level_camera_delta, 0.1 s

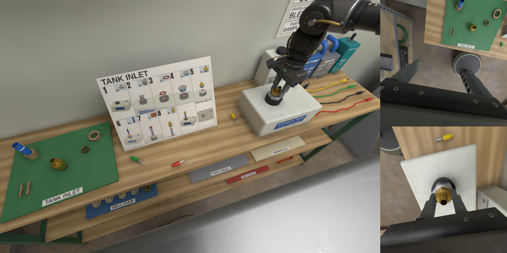R 355 479 513, 0 100 0, -35 0 94, 36. L -601 263 60, 0 100 0, 95 0 30, 110. Base. Camera 644, 0 82 57, 100 0 0

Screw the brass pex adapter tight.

R500504500499554500492 L500500501500500500500 B500500500
